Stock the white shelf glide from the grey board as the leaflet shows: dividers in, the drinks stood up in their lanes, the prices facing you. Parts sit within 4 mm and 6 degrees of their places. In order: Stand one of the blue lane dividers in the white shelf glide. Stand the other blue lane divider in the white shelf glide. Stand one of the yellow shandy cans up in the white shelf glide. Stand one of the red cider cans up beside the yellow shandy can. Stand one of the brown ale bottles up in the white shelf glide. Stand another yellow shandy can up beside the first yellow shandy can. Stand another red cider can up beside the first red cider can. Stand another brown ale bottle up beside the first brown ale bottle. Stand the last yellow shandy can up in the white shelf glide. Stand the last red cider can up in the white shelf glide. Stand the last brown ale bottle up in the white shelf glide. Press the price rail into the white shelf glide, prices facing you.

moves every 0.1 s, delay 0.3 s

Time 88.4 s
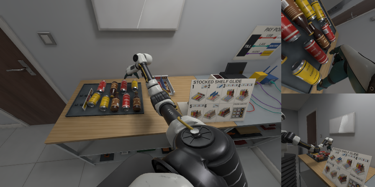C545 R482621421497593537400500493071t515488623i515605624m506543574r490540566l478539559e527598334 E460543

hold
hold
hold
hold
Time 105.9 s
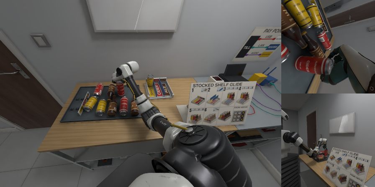C545 R460618402496585552400500493034t515513624i515580625m506545563r490542556l478542551e516615322 E460543

R500499498
R500498498t502521497i501480497
R500489498502500500500t503529494i502472494
R500478498503500501500t503530493i503471493
R499464498505500501500t502531493i503470493
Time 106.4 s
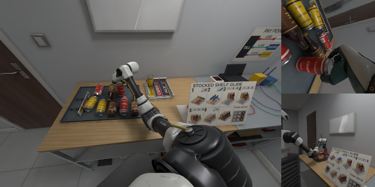C545 R460619401496586552400500493034t515513624i515580625m506545563r490543556l478542551e516616321 E460543

R500457497506500501500i504470493
R499460497506500501500
R500471498505500501500
R500482498
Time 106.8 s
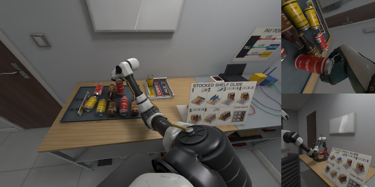C545 R460609401496583556400500493033t517514624i514580625m506545563r490543556l478542551e516614321 E460543

hold
hold
hold
B500500496
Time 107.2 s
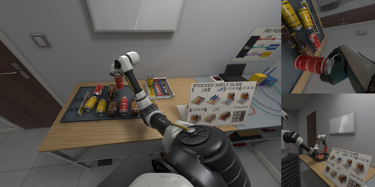C545 R460599401495580560400499493033t517514624i516580625m506545563r490543556l478542551e514611324 E460543

B500500486
B500500471
B500500455
Rt500530493 B499500443
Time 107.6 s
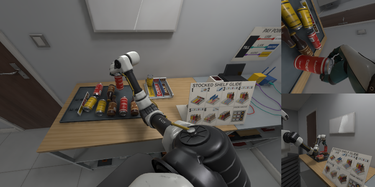C545 R460600401495580560400499493033t517514624i516580626m506545563r490543556l478542551e513611324 E460543

B499500435
B499500430
B499500429
B499500432
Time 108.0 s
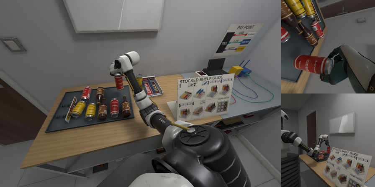C545 R460600401495580560400499493033t516514624i516580626m506545563r490543556l478542551e512611324 E460543

B500501437
B500501448
B500500462
B500500476
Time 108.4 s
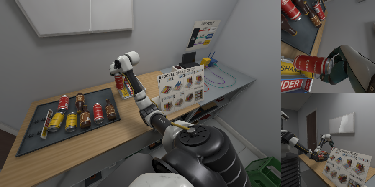C545 R460600401495580560400499493033t516514624i516580626m506545563r490543556l478542551e513611324 E460543

hold
hold
hold
hold
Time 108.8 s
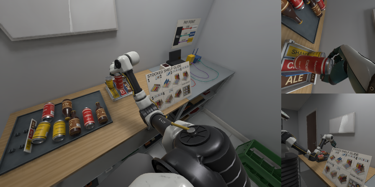C545 R460600401495580560400499493033t516514624i516580626m506545563r490543556l478542551e513611324 E460543

hold
hold
R496497508501501500500
R490497520502502500500
